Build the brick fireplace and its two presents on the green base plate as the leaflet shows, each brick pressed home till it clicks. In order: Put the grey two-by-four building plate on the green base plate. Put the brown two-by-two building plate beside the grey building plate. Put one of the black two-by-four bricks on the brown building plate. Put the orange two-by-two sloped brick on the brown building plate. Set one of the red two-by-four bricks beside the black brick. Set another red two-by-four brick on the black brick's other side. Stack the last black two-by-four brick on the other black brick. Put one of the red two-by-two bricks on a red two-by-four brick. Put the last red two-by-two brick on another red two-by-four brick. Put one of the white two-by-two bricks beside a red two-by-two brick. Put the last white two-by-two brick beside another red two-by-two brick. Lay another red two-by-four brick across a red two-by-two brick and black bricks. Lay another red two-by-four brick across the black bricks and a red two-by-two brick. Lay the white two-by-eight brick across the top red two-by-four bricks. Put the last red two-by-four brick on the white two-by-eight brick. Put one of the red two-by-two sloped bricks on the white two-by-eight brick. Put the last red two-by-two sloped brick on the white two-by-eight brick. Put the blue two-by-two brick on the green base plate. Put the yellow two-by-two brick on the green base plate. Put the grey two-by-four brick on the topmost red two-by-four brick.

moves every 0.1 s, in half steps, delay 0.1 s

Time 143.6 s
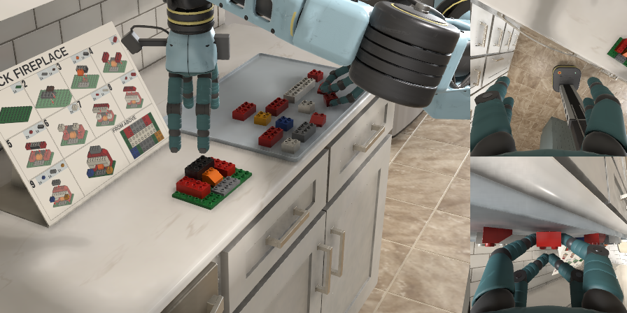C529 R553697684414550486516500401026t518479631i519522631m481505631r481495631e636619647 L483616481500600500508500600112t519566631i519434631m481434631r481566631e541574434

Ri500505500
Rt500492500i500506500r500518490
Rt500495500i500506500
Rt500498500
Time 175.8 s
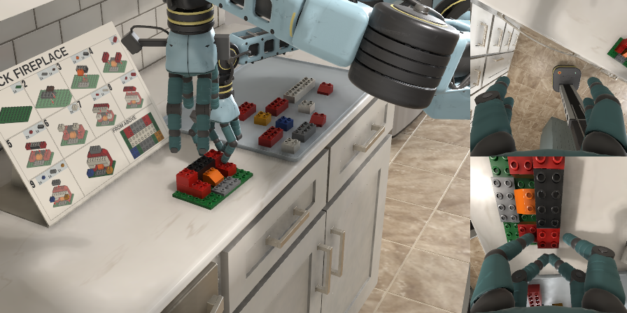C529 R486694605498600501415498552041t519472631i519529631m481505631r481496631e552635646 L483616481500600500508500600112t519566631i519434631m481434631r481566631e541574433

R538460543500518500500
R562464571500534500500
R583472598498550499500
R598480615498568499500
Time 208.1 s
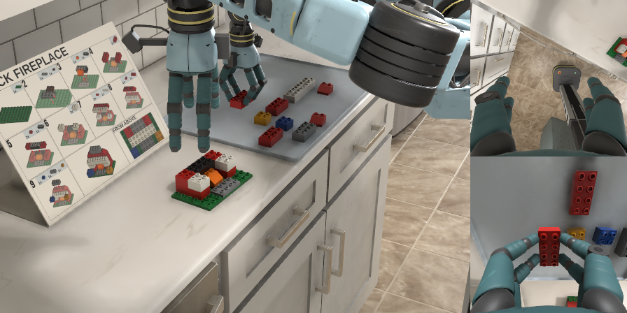C529 R498688664500600500587500450026t519480630i519522631m481522631r481480631e575625664 L483615482500600500508500600112t519566631i519434631m481434631r481566631e541574433

R460454364
R457468356498502499500e433542448
R457476356498502499500e429542438
R457484356
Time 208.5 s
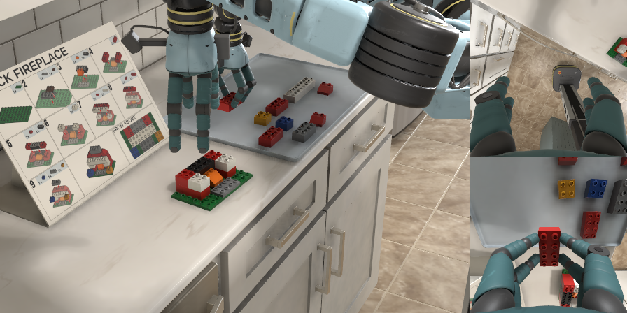C529 R491680641500600500586500449026t519480630i519522631m481522631r481480631e567630660 L483616481500600500508500600112t519566631i519434631m481434631r481566631e541574433

R457488354498502499500
R456492353
R456494353499504502500e420508423
R456498358e425500423
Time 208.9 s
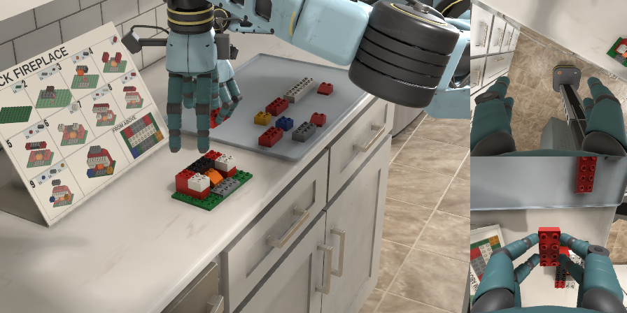C529 R483678616501600500586499448026t519480630i519522631m481522631r481480631e554635647 L483616481500600500508500600112t519566631i519434631m481434631r481566631e541573433

R460504364499502502500
R464510379
R470516395
R478524420
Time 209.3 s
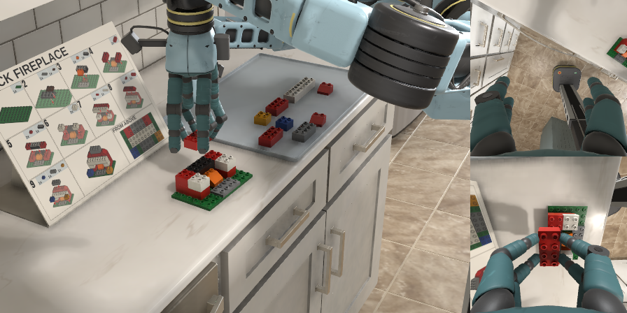C529 R475680593501600500585499447026t519480630i519522631m481522631r481480631e542635634 L483616481500600500508500600112t519566631i519434631m481434631r481566631e541574433

R486528443
R492530468499502502500
R499524488
R501514498
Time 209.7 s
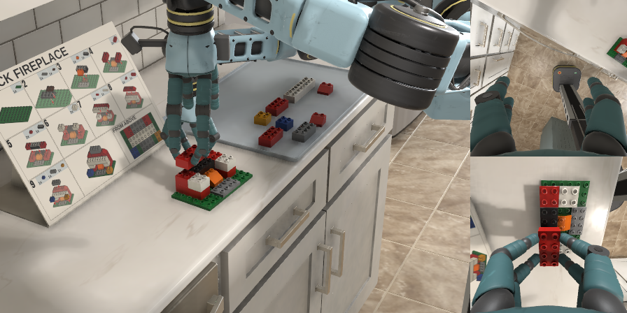C529 R472684584501600500585499447026t519480630i519522631m481522631r481480631e537635624 L483616481500600500508500600112t519566631i519434631m481434631r481566631e541574433

hold
hold
hold
hold
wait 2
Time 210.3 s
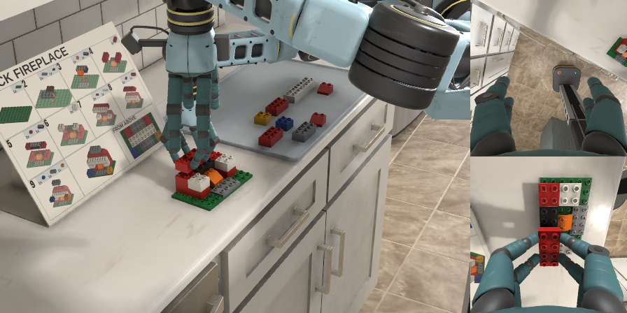C529 R472686584500600500585500447026t519480630i519522631m481522631r481480631e537636624 L483616481500600500508500600112t519566631i519434631m481434631r481566631e541574433

R503500503
hold
hold
R504498502
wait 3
R502502501498500499500t500517494i500471487m500472487r500528487
R501506498t500524489i500462478m500462479r500538478
R501506498t500525488i500461477m500461478r500539477
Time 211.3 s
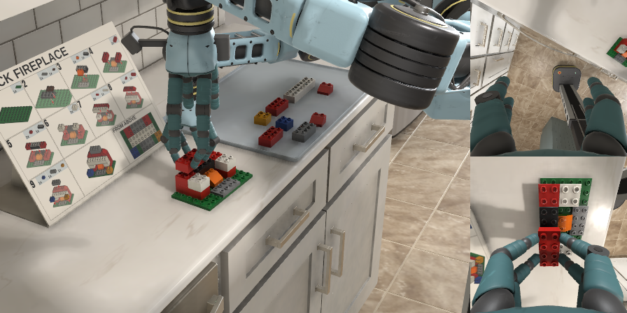C529 R472686584501600500585499447025t519480630i519522631m481521631r481480631e537636624 L483616481500600500508500600112t519566631i519434631m481434631r481566631e541574433

R501506498i500462478
R502502501
hold
hold
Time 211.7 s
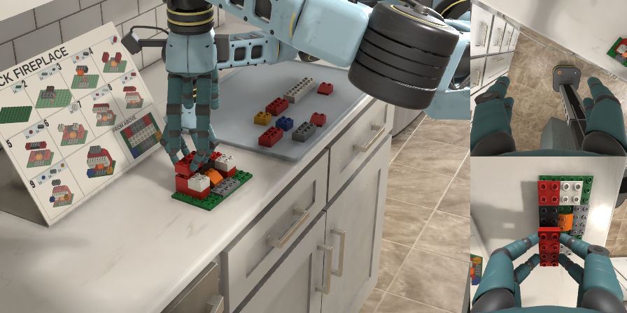C529 R472687583501600499585499447025t519481630i519521630m481521631r481480631e537636623 L483616481500600500508500600112t519566631i519434631m481434631r481566631e541574433

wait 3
R501500503499500502500
R502504501
R504508502
hold
hold
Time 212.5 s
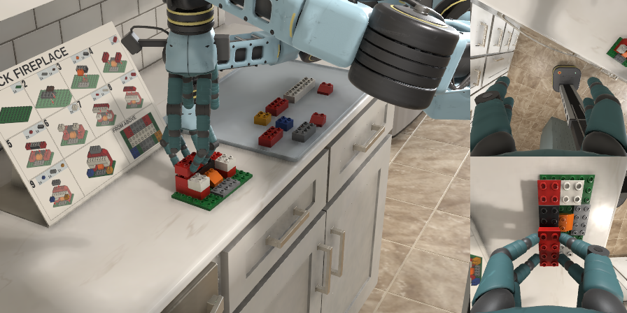C529 R472688583500600499585499447025t519481630i519521630m481521631r481480631e538636624 L483616481500600500508500600112t519566631i519434631m481434631r481566631e541574433

R504500500
hold
R500500500
R497500503
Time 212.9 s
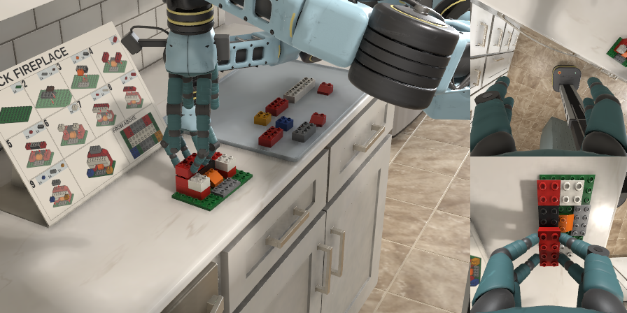C529 R472688583500600499585499447025t519481630i519521630m481521631r481480631e538637624 L483616481500600500508500600112t519566631i519434631m481434631r481566631e541574433

R498500505
R503500508
R505502504
R506506501
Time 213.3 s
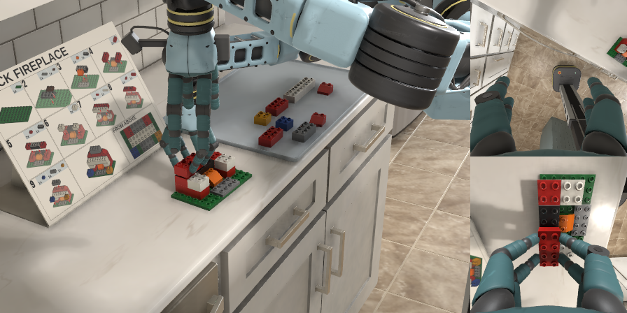C529 R472688584500600499584499447025t519481630i519521630m481521631r481480631e538636624 L483616481500600500508500600112t519566631i519434631m481434631r481566631e541574433

R505518498
R504530500
R504532500
R504528500
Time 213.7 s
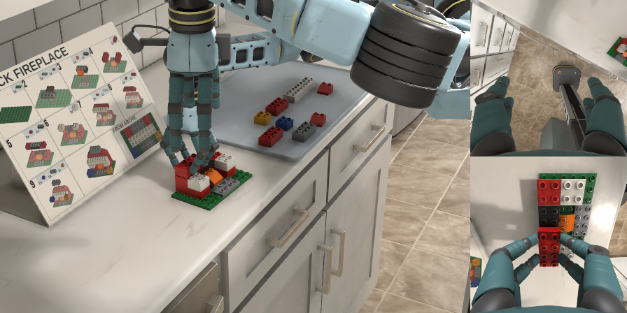C529 R472689584499600499584500446025t519480630i519521630m481521631r481480631e538636624 L483615481500600500508500600112t519566631i519434631m481434631r481566631e541574433

R504512500
R503500499
R503498499
hold
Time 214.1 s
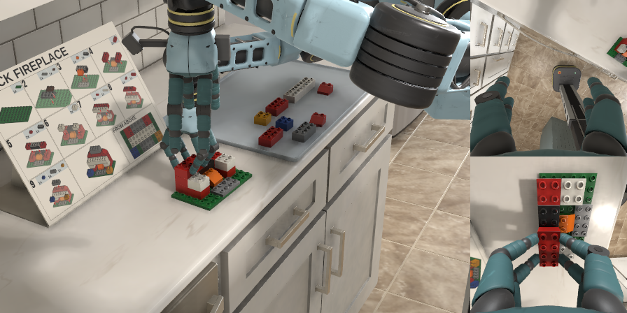C529 R472689584500600499584500446025t519480630i519521630m481521630r481480631e538636623 L483616481500600500508500600112t519566631i519434631m481434631r481566631e541574434

R504500500
hold
hold
hold
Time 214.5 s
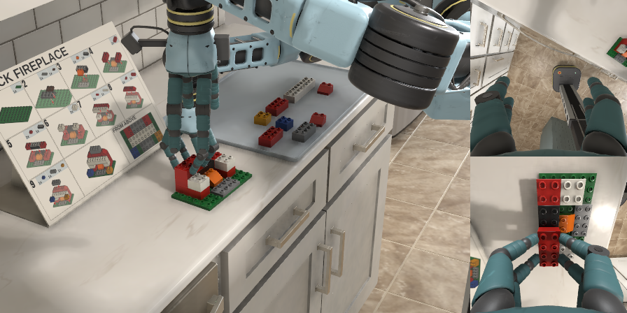C529 R472689583500600499585500447025t519480630i519521630m481521630r481480631e538636624 L483616481500600500508500600112t519566631i519434631m481434631r481566631e541574433

hold
R504498502t500513495i500479492m500479492r500522491
R504496502t500499500i500499500m500499500r500499500
R503494503t500498500i500502500m500502500r500498500
R501492503t500496500i500504500m500504500r500496500
R501482503t500490501i500510500m500510500r500489500
R504472502t500489501i500511500m500511500r500488500
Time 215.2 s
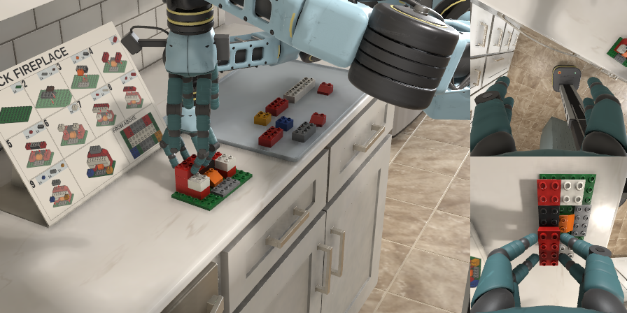C529 R472688583500600499585499447032t519476630i519525631m481524631r481476631e538636624 L483616481500600500508500600112t519566631i519434631m481434631r481566631e541574433

R507458510t500492501i500507500m500508500r500492500
R513450521
R526450549m500501500
R542458582e531488577
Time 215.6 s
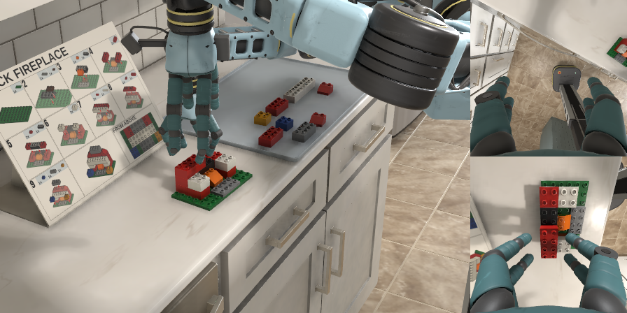C529 R473681585500600499585500447050t519467631i519533631m481533631r481467631e538635626 L483616481500600500508500600112t519566631i519434631m481434631r481566631e541574433

R560470612
R571480632
R575490641
R578496644501498498500
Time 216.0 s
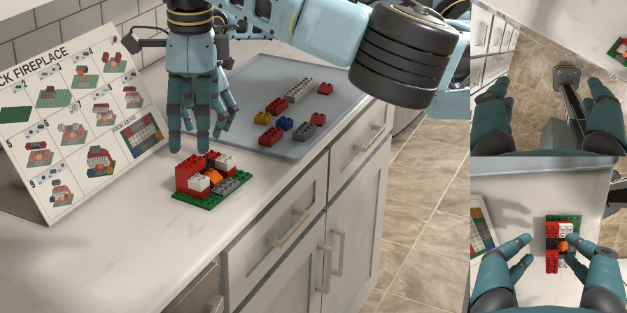C529 R484676607499600499584500446050t519467631i519533631m481533631r481467631e550633646 L483616481500600500508500600112t519566631i519434631m481434631r481566631e541574433

R576500643
R576502643501496498500
R576504643
R576506643
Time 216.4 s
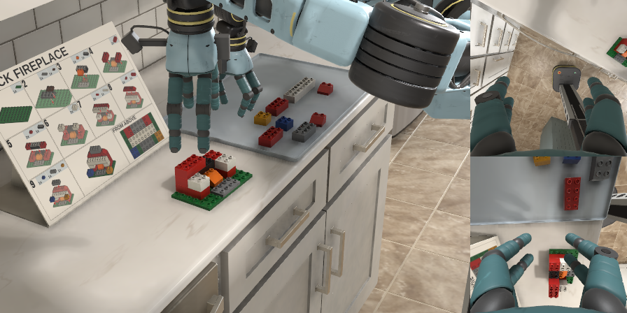C529 R495676628499600499585500448050t519467631i519533631m481533631r481467631e563628659 L483616481500600500508500600112t519566631i519434631m481434631r481566631e541574433

R576510643501498498500
R575514641
R574520638
R571526630503498499500
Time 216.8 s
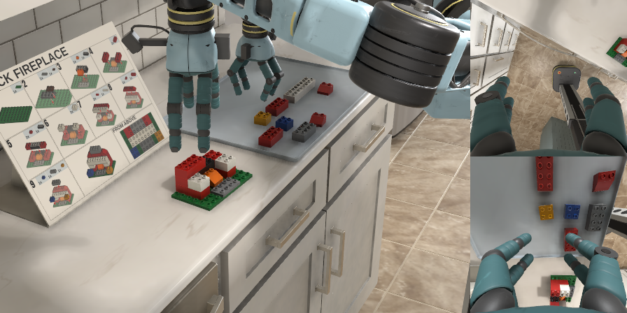C529 R509679655500600499586500449050t519467631i519533631m481533631r481467631e583609672 L483615481500600500508500600112t519566631i519434631m481434631r481566631e541574433

R563532615
R553540598
R540548572
R529550548
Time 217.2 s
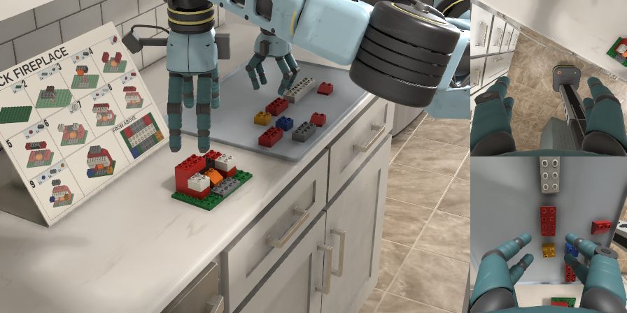C529 R519686673500600499586500449050t519467631i519533631m481533631r481467631e587597674 L483615481500600500508500600112t519566631i519434631m481434631r481566631e541574433

R515544524
R509532510
R504518502
hold
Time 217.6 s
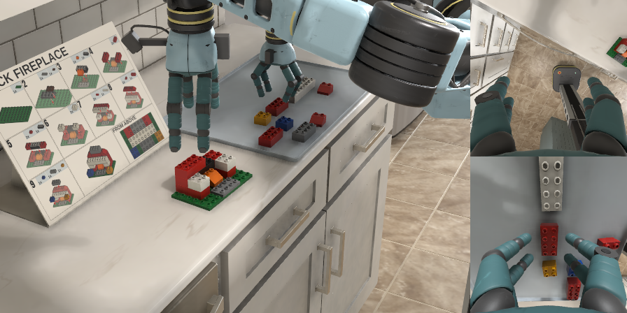C529 R520692676500600499586500449050t519467631i519533631m481533631r481467631e587599673 L483615482500600500508500600112t519566631i519434631m481434631r481566631e541574433

hold
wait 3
R503498497
R502496496
hold
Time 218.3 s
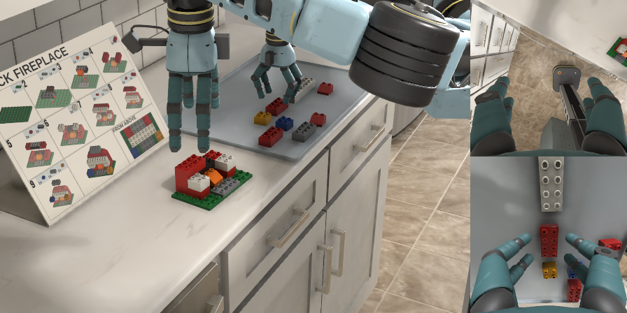C529 R520693676500600500586500449050t519467631i519533631m481533631r481467631e587600673 L483615481500600500508500600112t519566631i519434631m481434631r481566631e541574433

hold
hold
R502512496t500505500i500495500m500495500r500505500
R502526495
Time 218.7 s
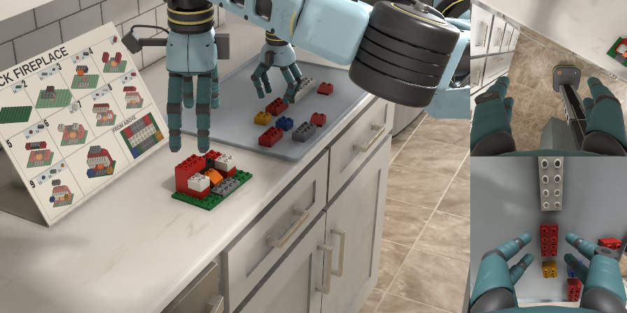C529 R520693676500600500586500449050t519467631i519533631m481533631r481467631e587600673 L483615481500600500508500600112t519566631i519434631m481434631r481566631e541574433

R502534495t500505500m500495500r500505500
R504532495t500505500i500496500m500495500r500505500
R503522499t500505500i500496500m500495500r500505500
Rt500505500i500496500m500495500r500505500
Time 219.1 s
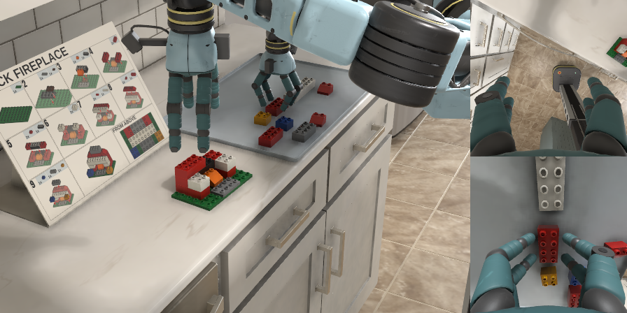C529 R520698675500600499586500449038t519474631i519528631m481527631r481473631e587604673 L483615481500600500508500600112t519566631i519434631m481434631r481566631e541574433

Rt500505500i500496500m500495500r500506500
Rt500505500i500496500m500495500r500505500
Rt500505500i500496500m500495500r500505500
Rt500502499i500497500m500497499r500504499
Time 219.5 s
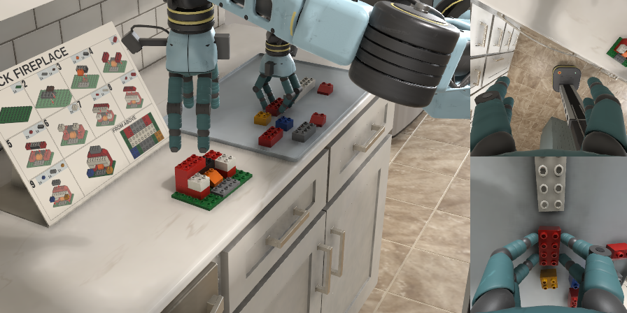C529 R520699675500600500586500449029t519479631i519524631m481523631r481478632e587606673 L483615481500600500508500600112t519566631i519434631m481434631r481566631e541574433

Rt500506498i500490498m500490497r500511497
Rt500511496i500483495m500483494r500517494
Rt500512496i500482494m500481493r500519493
Rr500518493
hold
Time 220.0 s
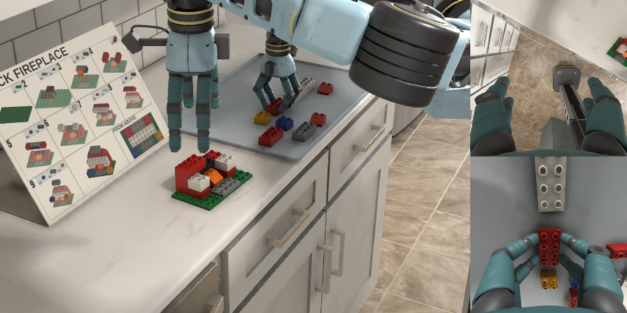C529 R520699675500600500586500449026t519480631i519523631m481522631r481479631e587606673 L483615481500600500508500600112t519566631i519434631m481434631r481566631e541574433

hold
R503488499
R502474496
R500448491
R494428480
R479414454
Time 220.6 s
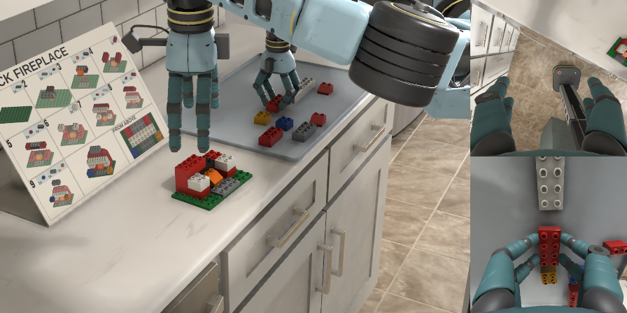C529 R520696675500600500586500449026t519480631i519523631m481522631r481479631e587602673 L483615482500600500508500600112t519566631i519434631m481434631r481566631e541574433

R463412425
R450422397
R442436380
R438454369498502499500
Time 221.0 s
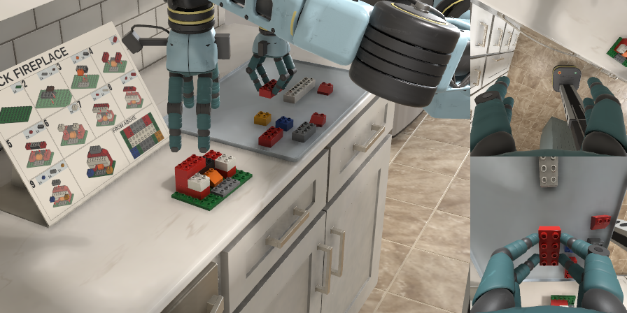C529 R515681664500600500586500449026t519480631i519523631m481522631r481480631e586600673 L483615481500600500508500600112t519566631i519434631m481434631r481566631e541574433

R435466366
R432476363
R431482360
R431486360
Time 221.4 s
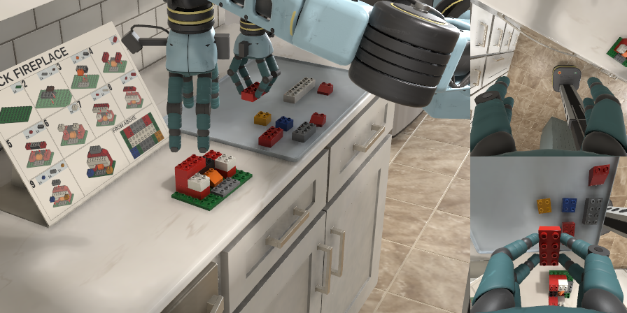C529 R504675643501600499586499448026t519480631i519523631m481522631r481480631e576618668 L483615482500600500508500600112t519566631i519434631m481434631r481566631e541574433

R433490359500502500500
R436496364
R438502369
R444508383
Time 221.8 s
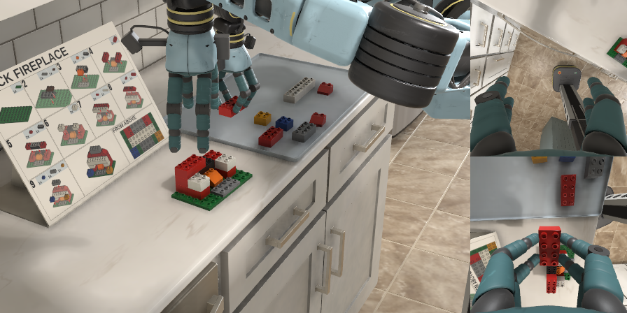C529 R492674619501600500585499448026t519480631i519523631m481522631r481480631e558630655 L483616481500600500508500600112t519566631i519434631m481434631r481566631e541574433

R453514398
R466524424
R475530447
R489530471
